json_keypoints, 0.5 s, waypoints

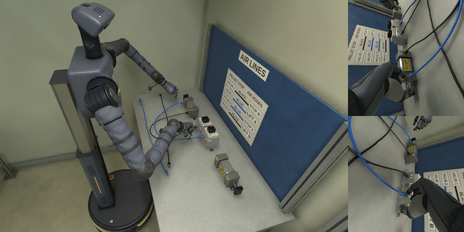R 516 -98 958, 50 -22 -84, 41 91 1, 12, tips 15 27 124, 15 66 125, 7 43 74, -10 40 66, -22 40 59. L 524 355 959, 53 25 -81, -42 91 0, 12, tips 15 -28 124, 15 -66 125, 6 -43 75, -10 -40 66, -21 -39 60. Base. Camera 179 -910 1854, 20 74 -64, 97 -24 3
{"right": {"points": [455.9, -71.7, 1058.0, 509.5, -113.0, 957.6, 522.8, -83.3, 957.7], "thumb": [14.8, 27.2, 124.3], "index": [14.9, 66.1, 125.2], "middle": [6.6, 43.3, 74.0], "ring": [-9.6, 39.9, 65.7], "little": [-21.6, 39.6, 59.1]}, "left": {"points": [460.7, 325.1, 1056.2, 517.6, 368.9, 958.7, 531.0, 340.1, 958.8], "thumb": [15.3, -27.9, 123.9], "index": [15.4, -65.9, 125.3], "middle": [5.8, -43.4, 74.7], "ring": [-10.2, -40.0, 66.3], "little": [-21.1, -39.1, 59.6]}, "base": [0.0, 0.0, 0.000]}

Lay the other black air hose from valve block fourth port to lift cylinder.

{"right": {"points": [414.5, -87.5, 1062.1, 436.6, -151.1, 961.4, 464.1, -133.5, 961.6], "thumb": [14.5, 26.6, 124.1], "index": [14.7, 65.8, 125.2], "middle": [6.5, 43.4, 74.2], "ring": [-9.6, 40.2, 65.2], "little": [-21.4, 39.6, 58.7]}, "left": {"points": [449.0, 361.4, 1059.9, 476.5, 428.0, 962.7, 502.6, 409.5, 962.6], "thumb": [15.2, -28.0, 123.9], "index": [15.2, -65.9, 125.3], "middle": [5.7, -43.3, 74.8], "ring": [-10.3, -39.9, 65.5], "little": [-20.7, -39.0, 59.7]}, "base": [0.1, 0.0, 0.000]}
